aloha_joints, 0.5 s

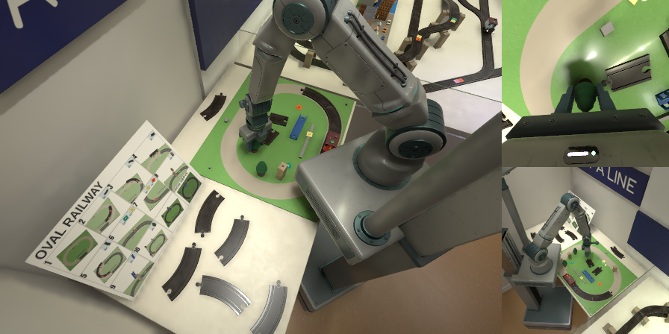R joints -49 47 -12 123 43 13 -13, 382 249 836, 2 1 -100, 19 -98 0, 40. Torso joints 613. Base. Camera -109 516 1617, 45 -23 -86, -43 -90 2
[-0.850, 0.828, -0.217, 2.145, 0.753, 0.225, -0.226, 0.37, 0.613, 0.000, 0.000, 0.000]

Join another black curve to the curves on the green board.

[-0.893, 0.798, -0.266, 2.156, 0.777, 0.263, -0.241, 0.64, 0.613, 0.000, 0.000, 0.000]
